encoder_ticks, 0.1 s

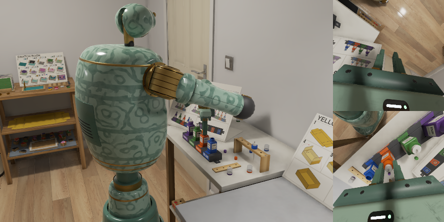R joints 71 24 -84 107 104 -112 155, 397 -62 107, 0 1 -100, 61 79 1, 25. L joints 80 72 -81 109 117 -104 77, 419 379 178, 0 -1 -100, -14 99 -1, 24. Torso joints 377. Base. Camera -541 -1064 691, 55 77 -33, 81 -59 -3
2850,2325,1092,3263,3227,774,3812,25,2953,2870,1129,3290,3375,869,2929,24,377,0,0,2048

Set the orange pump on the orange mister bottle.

2847,2327,1096,3264,3224,779,3807,40,2953,2870,1129,3290,3375,869,2929,24,377,0,0,2048
